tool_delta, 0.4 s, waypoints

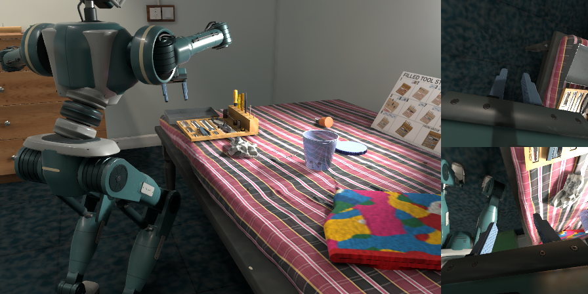R -182 373 1607, 17 86 -48, 95 -1 32, 70. L -551 393 1834, 12 94 32, 93 -22 29, 28. Base. Camera 575, 0 34 94, 100 0 0

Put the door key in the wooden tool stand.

R492494496501499500500 L500500500 B500500500
